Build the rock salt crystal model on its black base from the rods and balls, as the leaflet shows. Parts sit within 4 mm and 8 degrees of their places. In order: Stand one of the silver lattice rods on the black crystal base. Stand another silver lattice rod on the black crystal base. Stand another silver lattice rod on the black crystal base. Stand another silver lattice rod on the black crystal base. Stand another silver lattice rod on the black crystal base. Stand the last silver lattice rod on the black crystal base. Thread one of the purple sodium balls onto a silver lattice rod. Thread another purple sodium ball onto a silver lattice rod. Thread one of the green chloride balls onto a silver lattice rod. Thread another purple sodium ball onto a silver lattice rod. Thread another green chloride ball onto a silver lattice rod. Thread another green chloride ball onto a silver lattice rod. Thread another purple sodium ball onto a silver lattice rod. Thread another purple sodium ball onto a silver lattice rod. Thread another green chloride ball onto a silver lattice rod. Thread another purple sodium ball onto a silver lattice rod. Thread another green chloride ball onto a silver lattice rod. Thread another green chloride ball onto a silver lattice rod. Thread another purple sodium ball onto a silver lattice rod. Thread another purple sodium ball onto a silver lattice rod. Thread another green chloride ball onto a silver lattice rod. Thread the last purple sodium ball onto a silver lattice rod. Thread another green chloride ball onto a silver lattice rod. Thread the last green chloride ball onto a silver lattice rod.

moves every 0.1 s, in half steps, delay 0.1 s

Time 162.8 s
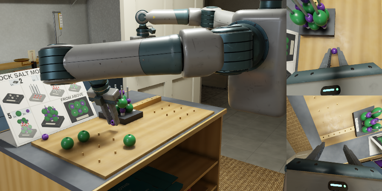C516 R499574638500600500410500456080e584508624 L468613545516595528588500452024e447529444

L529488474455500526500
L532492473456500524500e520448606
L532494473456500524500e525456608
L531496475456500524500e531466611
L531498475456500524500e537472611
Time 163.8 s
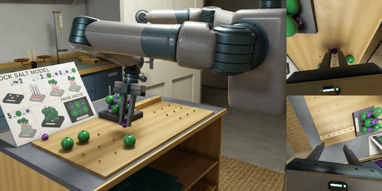C516 R499574638500600500410500456080e584508624 L480613535482593467588500452024e460516486

L520518480457500522500
L513522482462500520500
L506524487470500517500
L502524490479500512500
L501520494
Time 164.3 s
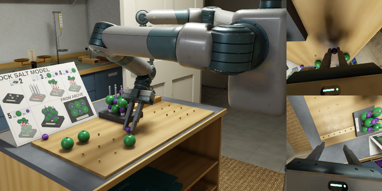C516 R499575638500600500410500456080e584508624 L483618532470578445588500452024e471523503

L500514496
hold
hold
L501500498
L501500498500500500515
hold
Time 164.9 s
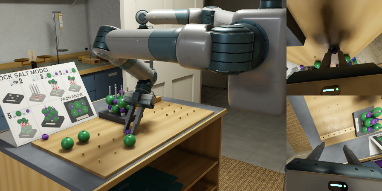C516 R499574638500600500410500456080e584508624 L483620532469576443588500452024e472525504

hold
hold
L502492496
L502482496
L501470498
